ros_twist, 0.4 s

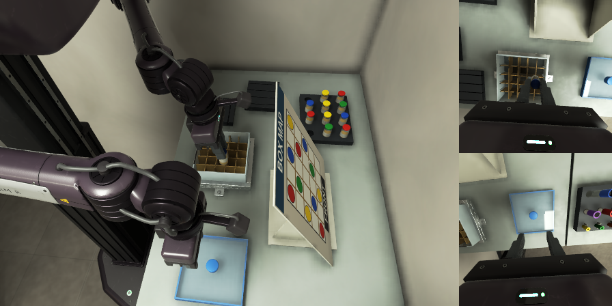R 276 -228 142, -1 0 -100, -1 -100 0, 46. L 294 18 116, 20 0 -98, -2 -100 0, 19. Base. Camera 392 -420 708, -11 58 -80, 99 11 -5

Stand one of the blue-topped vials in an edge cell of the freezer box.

right_twist: {linear: {x: 0.001, y: -0.001, z: 0.000}, angular: {x: 0.00, y: 0.00, z: 0.00}}
right_gripper: {position: 0.046}
left_twist: {linear: {x: -0.017, y: -0.021, z: 0.000}, angular: {x: 0.02, y: -0.01, z: 0.03}}
left_gripper: {position: 0.015}
cmd_vel: {linear: {x: 0.000, y: 0.000}, angular: {z: 0.000}}
